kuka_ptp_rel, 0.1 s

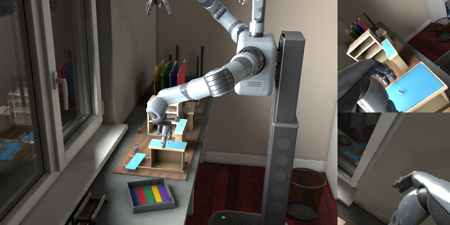R joints 88 80 -41 107 88 -98 47, 554 -248 647, 0 0 -100, 100 0 0, 96, tips 17 -13 122, 29 106 123, 6 107 125, -13 40 71. L joints 45 88 -69 120 117 -44 -68, 421 241 149, 0 0 -100, 1 100 0, 73, tips 16 -2 124, 28 -92 125, 6 -91 125, -13 -40 67. Torso joints 718. Base. Camera 99 1905 967, 17 -91 -37, -98 -18 1

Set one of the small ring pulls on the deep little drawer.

R: PTP_REL {A1 -0.50, A2 -0.11, A3 -0.11, A4 0.86, A5 -0.28, A6 0.43, A7 0.79}
R: SET_thumb({thumb_x 0.0, thumb_y 4.7, thumb_z 1.9})
R: SET_index({index_x -1.0, index_y -5.0, index_z 1.0})
R: SET_middle({middle_x 0.0, middle_y -6.0, middle_z 0.0})
R: SET_ring({ring_x 0.0, ring_y 0.5, ring_z -1.1})
L: PTP_REL {A1 0.12, A2 0.55, A3 0.27, A4 0.57, A5 0.24, A6 -0.16, A7 0.22}
L: GRIP(72.8)
